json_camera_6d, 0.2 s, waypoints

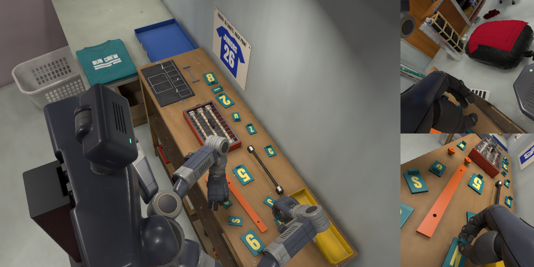R 302 318 1270, 0 60 80, -45 -71 54, 2, tips 15 38 124, 24 56 125, 7 56 125, -10 41 57, -21 40 52. L 46 257 1258, 0 60 80, -2 -80 60, 16, tips 15 -31 125, 24 -62 125, 6 -62 125, -10 -40 66, -21 -39 60. Base. Camera 1243, 0 -60 -80
{"right": {"position": [0.302, 0.318, 1.270], "rotation": [-0.894, 0.358, -0.271, -0.449, -0.713, 0.538], "gripper": 0.002, "thumb": [0.015, 0.038, 0.124], "index": [0.024, 0.056, 0.125], "middle": [0.007, 0.056, 0.125], "ring": [-0.010, 0.041, 0.057], "little": [-0.021, 0.040, 0.052]}, "left": {"position": [0.046, 0.257, 1.258], "rotation": [-1.000, 0.018, -0.016, -0.024, -0.799, 0.601], "gripper": 0.016, "thumb": [0.015, -0.031, 0.125], "index": [0.024, -0.062, 0.125], "middle": [0.006, -0.062, 0.125], "ring": [-0.010, -0.040, 0.066], "little": [-0.021, -0.039, 0.060]}, "base": [0.000, 0.000, 0.000]}

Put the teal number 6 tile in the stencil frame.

{"right": {"position": [0.313, 0.318, 1.233], "rotation": [-0.894, 0.357, -0.272, -0.449, -0.714, 0.538], "gripper": 0.000, "thumb": [0.016, 0.052, 0.120], "index": [0.022, 0.049, 0.123], "middle": [0.006, 0.049, 0.122], "ring": [-0.010, 0.041, 0.057], "little": [-0.021, 0.041, 0.051]}, "left": {"position": [0.075, 0.280, 1.244], "rotation": [-0.992, 0.100, -0.080, -0.128, -0.793, 0.596], "gripper": 0.016, "thumb": [0.015, -0.031, 0.125], "index": [0.023, -0.062, 0.125], "middle": [0.006, -0.062, 0.126], "ring": [-0.010, -0.041, 0.066], "little": [-0.021, -0.040, 0.060]}, "base": [0.000, 0.000, 0.000]}
